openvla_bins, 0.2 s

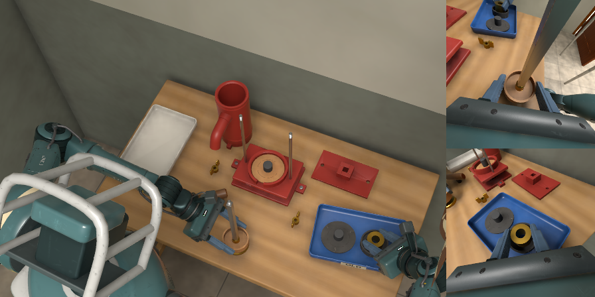R 364 217 1568, -38 -23 89, 83 -52 22, 40. L 28 217 1604, 77 56 30, -42 80 -43, 61. Base. Camera 1532, -9 -50 -86

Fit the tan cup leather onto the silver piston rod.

128 128 128 128 128 128 69 129 132 135 128 128 128 118 128 128 128
